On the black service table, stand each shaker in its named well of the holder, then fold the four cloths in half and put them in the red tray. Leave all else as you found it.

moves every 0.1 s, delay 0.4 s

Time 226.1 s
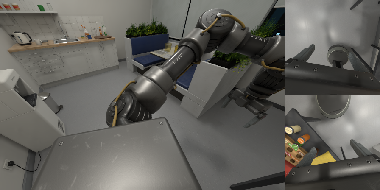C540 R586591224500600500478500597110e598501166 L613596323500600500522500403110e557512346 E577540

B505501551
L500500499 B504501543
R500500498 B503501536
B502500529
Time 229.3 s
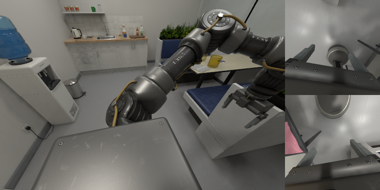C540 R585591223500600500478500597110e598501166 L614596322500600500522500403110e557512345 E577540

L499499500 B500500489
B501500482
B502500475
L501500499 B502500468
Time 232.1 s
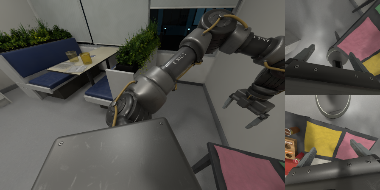C540 R585591223500600500478500597110e598501165 L614596322500600500522500403110e558512345 E577540

B504500439
B504500445
L499500501 B504500450
B503500454
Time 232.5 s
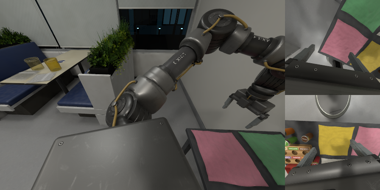C540 R585591223500600500478500597110e598501165 L614596322500600500522500403110e558512345 E577540

B503500460
L499499500 B502500466
R500500501 B502500472
B501500478
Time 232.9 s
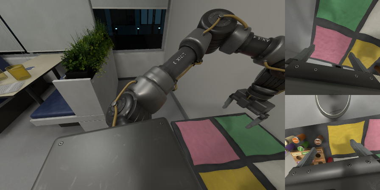C540 R585591223500600500478500597110e598501165 L614596322500600500522500402110e558512345 E577540

L499500501 B501500485
R499500501 L499500502 B501500491
hold
hold
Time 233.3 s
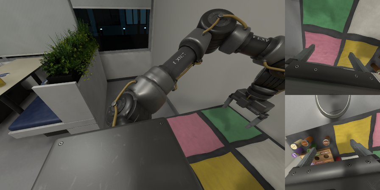C540 R586591223500600500478500597110e598501165 L614596322500600500522500402110e559512345 E577540

hold
hold
hold
E491501
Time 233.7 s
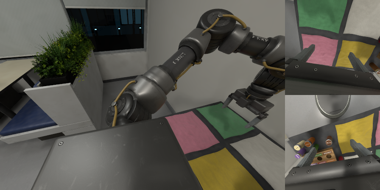C540 R585591224500600500478500597110e599501166 L614596323500600500522500403110e558512345 E577540

E470502
E441504
E410506
E382508
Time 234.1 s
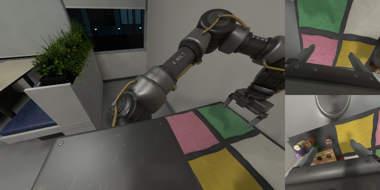C540 R586591224500600500477500597110e599501167 L613596324500600500523500403110e557512346 E577540

E360509
E348510
E343510
E348510
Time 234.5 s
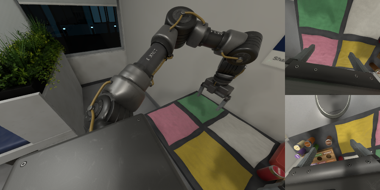C541 R582590253500600500446500584110e614501203 L575596355500600500554500416110e515512358 E558541

E362509
E383508
E410506
E443504
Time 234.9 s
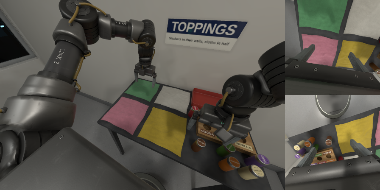C544 R544589302500600500403500524110e601500287 L468595372500600500597500475110e423511333 E514544

hold
hold
hold
hold
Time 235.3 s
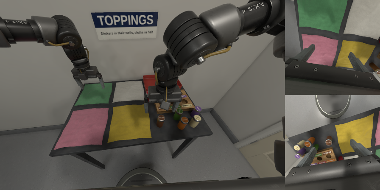C546 R514589313500600500401500487110e573499321 L418594350500600500599500513110e390510297 E493546

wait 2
R501500501500505500500
R502501502500510500497
R502501503500514500500
R502501503500517500500
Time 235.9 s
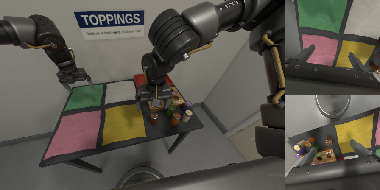C546 R512589313500600500401500485110e570499322 L415594348500600500599500515110e388510294 E491546

R502501503500519500500
R502501504500519500495
R502502504500519500500
R502502503500518500500
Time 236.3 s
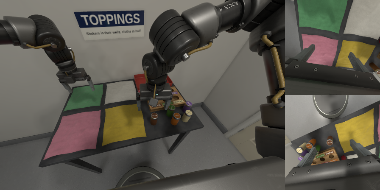C546 R512589314500600500400500501107e571500323 L415594348500600500599500515110e388510294 E491546

R502502503500518500500
R502502504500518500496
R502502504500519500500e501500500
R502502503500519500500
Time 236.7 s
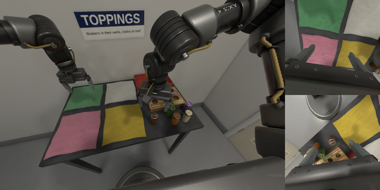C546 R513590316500600500405500532102e572501324 L415594348500600500599500515110e388510294 E491546

R502502503500518500500
R502502503500518500496
R501502503500519500500
R501502503501518500500
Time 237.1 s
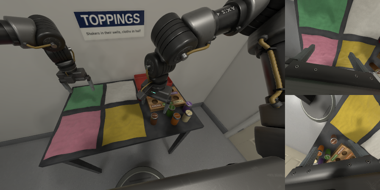C546 R514591317500600500418500558098e573502324 L415594348500600500599500515110e388510294 E491546

R502503503501518500500
R502503503500519500496
R502503503500518500500
R502503503500518500500
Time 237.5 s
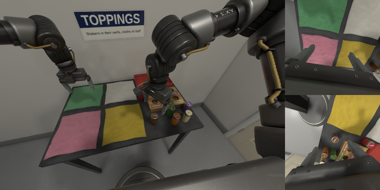C546 R515592319500600500435500576094e574504325 L415594348500600500599500515110e388510294 E491546

R502503503500518500500e501501500
R501503502500519500496
R501503502500519500500
R502504503500518500500
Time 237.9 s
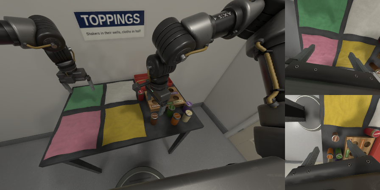C546 R516593320500600500458500591090e575505326 L415594348500600500599500515110e388510294 E491546

R502504503500518500500
R502504503500518500495
R502504502500519500500
R502505502500519500500
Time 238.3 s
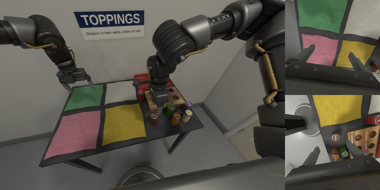C546 R516595322500600500489500599086e575506326 L415594348500600500599500515110e388510294 E491546

R501505502500518500500
R501505503500518500496
R501505502500519500500e500502501
R502505502500518500500e500501500
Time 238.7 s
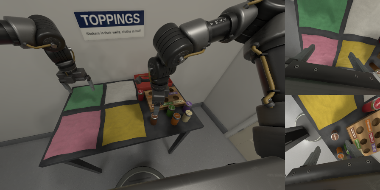C546 R517596322500600500514500599081e576509327 L415594348500600500599500515110e388510294 E491546

R501505502500518500500
R501506502500519500496
R501507501500519500500
R502507501500518500500
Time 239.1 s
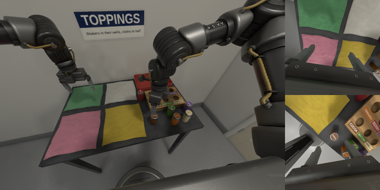C546 R518599323500600500541500591077e576510328 L415594348500600500599500515110e388510294 E491546

R501506502501518500500
R501507502501518500496
R501508501500518500500
R501508501500519500500
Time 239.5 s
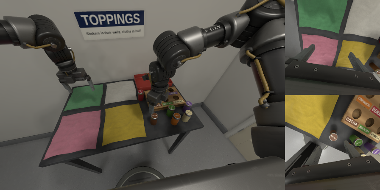C546 R518601324500600499564501576073e576513329 L415594348500600500599500515110e388510294 E491546

R501508501500519500500
R501509500500518500496
R501508500500517500500
R501507500500515500500e498503501
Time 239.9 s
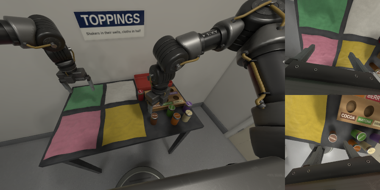C546 R518604325500600500583500556069e576516331 L415594348500600500599500515110e388510294 E491546

R500506500500511500500
R500504500500507500500
R500502500500504500500
hold
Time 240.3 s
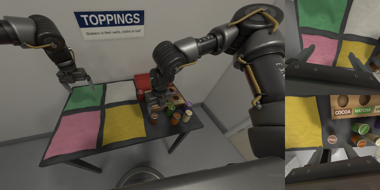C546 R519609325500600500596500529065e576518332 L415594348500600500599500515110e388510294 E491546

hold
R500507500
R500514500500499500497
R500521500
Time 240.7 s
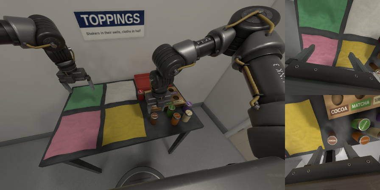C546 R519610325500600500597500522065e576519332 L415594348500600500599500515110e388510294 E491546

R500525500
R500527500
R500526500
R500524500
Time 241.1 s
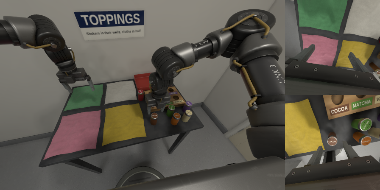C546 R519614325500600500597500523064e575523334 L415594348500600500599500515110e388510294 E491546

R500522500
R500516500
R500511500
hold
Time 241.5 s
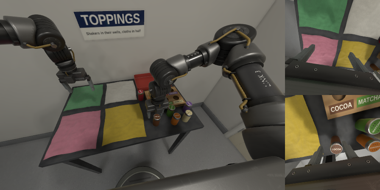C546 R519625325500600500597500523062e573532337 L415594348500600500599500515110e388510294 E491546

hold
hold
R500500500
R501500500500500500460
